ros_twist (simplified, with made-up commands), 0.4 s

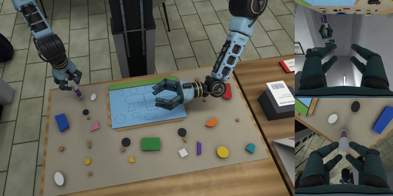R 183 -302 101, -7 -6 -100, 64 -77 0, 23, tips 19 -19 131, 19 20 131, -19 12 131, -19 -12 131. L 337 37 142, 0 -100 0, 100 0 0, 33, tips 19 25 131, 19 -25 131, -19 -25 131, -19 25 131. Base. Camera 723 -53 805, -50 7 -86, 17 99 -2

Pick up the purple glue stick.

right_twist: {linear: {x: 0.000, y: 0.000, z: 0.000}, angular: {x: 0.00, y: 0.00, z: 0.00}}
right_gripper: {position: 0.018}
right_thumb: {thumb_x: 0.000, thumb_y: 0.011, thumb_z: -0.004}
right_index: {index_x: 0.000, index_y: -0.016, index_z: -0.004}
right_middle: {middle_x: 0.000, middle_y: -0.023, middle_z: -0.006}
right_ring: {ring_x: 0.000, ring_y: 0.023, ring_z: -0.006}
left_twist: {linear: {x: 0.000, y: 0.000, z: 0.000}, angular: {x: 0.00, y: 0.00, z: 0.00}}
left_gripper: {position: 0.033}
left_thumb: {thumb_x: 0.000, thumb_y: 0.000, thumb_z: 0.000}
left_index: {index_x: 0.000, index_y: 0.000, index_z: 0.000}
left_middle: {middle_x: 0.000, middle_y: 0.000, middle_z: 0.000}
left_ring: {ring_x: 0.000, ring_y: 0.000, ring_z: 0.000}
cmd_vel: {linear: {x: 0.000, y: 0.000}, angular: {z: 0.000}}
